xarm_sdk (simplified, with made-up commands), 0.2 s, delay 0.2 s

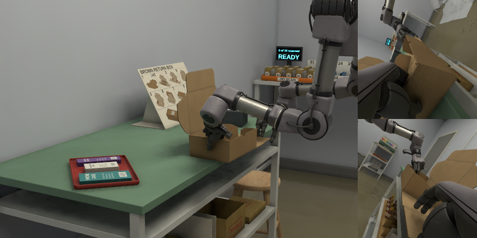R 380 -261 864, 9 45 -89, 31 84 46, 69, tips 15 4 124, 24 88 126, 5 88 125, -11 40 66, -27 38 59. L 461 130 895, 47 -14 -87, 8 99 -11, 3, tips 14 -48 121, 22 -66 124, 5 -67 124, -12 -43 55, -28 -40 51. Base. Camera -279 1768 1379, 46 -87 -21, -88 -47 0
right.set_servo_cartesian([380.4, -260.7, 863.6, 152.7, -3.7, 161.9])
right.set_gripper_position(610)
right.move_thumb(15.2, 4.3, 124.3)
right.move_index(24.2, 88.0, 125.6)
right.move_middle(5.0, 88.3, 125.2)
right.move_ring(-11.3, 40.2, 66.0)
right.move_little(-27.0, 37.6, 59.4)
left.set_servo_cartesian([461.4, 130.1, 895.5, -172.7, 28.5, 178.9])
left.set_gripper_position(25)
left.move_thumb(13.5, -48.3, 120.9)
left.move_index(22.2, -65.7, 124.4)
left.move_middle(5.0, -66.5, 124.4)
left.move_ring(-11.8, -42.9, 54.9)
left.move_little(-27.7, -40.1, 50.8)
base.move(0.0, 0.0, 0.0)

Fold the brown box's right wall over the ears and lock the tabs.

right.set_servo_cartesian([380.8, -239.6, 869.4, 153.0, -3.7, 161.9])
right.set_gripper_position(521)
right.move_thumb(15.2, 6.4, 124.1)
right.move_index(24.2, 86.3, 125.6)
right.move_middle(5.0, 85.8, 125.2)
right.move_ring(-11.3, 39.2, 66.0)
right.move_little(-27.0, 37.6, 60.4)
left.set_servo_cartesian([456.9, 130.2, 883.1, -173.7, 27.6, 178.4])
left.set_gripper_position(0)
left.move_thumb(20.6, -79.0, 100.6)
left.move_index(21.1, -48.5, 118.8)
left.move_middle(5.0, -48.5, 116.6)
left.move_ring(-11.7, -43.3, 55.7)
left.move_little(-27.3, -39.4, 51.4)
base.move(0.0, -0.1, 0.0)
